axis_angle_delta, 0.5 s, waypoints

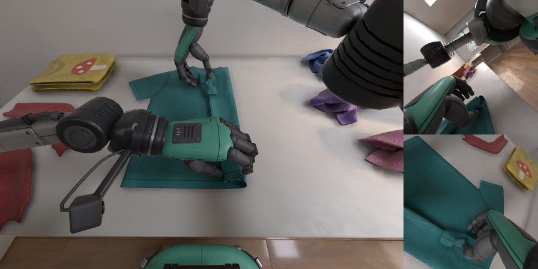R 639 2 835, -1 -47 -88, -3 88 -47, 35, tips 15 22 124, 21 72 125, 4 71 125, -12 72 121, -27 73 109. L 351 -55 834, -1 -52 -85, 0 85 -52, 35, tips 15 -22 124, 21 -71 125, 4 -72 125, -12 -72 122, -28 -74 109. Base. Head 0 32. Camera 246 0 1085, 59 0 -81, 0 -100 0

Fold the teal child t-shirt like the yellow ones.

right position: 0.1 0.5 -0.1; rotation: 0.98 -0.20 -0.10 2.9; gripper: 3.4; thumb: 0.0 0.0 0.0; index: 0.0 -0.1 0.0; middle: 0.0 0.0 0.0; ring: 0.0 0.0 0.0; little: 0.0 0.0 0.0
left position: 0.0 0.4 0.0; rotation: 1.00 0.05 0.03 2.6; gripper: 3.5; thumb: 0.0 0.0 0.0; index: 0.0 -0.1 0.0; middle: 0.0 0.0 0.0; ring: 0.0 0.0 0.0; little: 0.0 0.0 0.0
base: 0.0 0.0 0.0
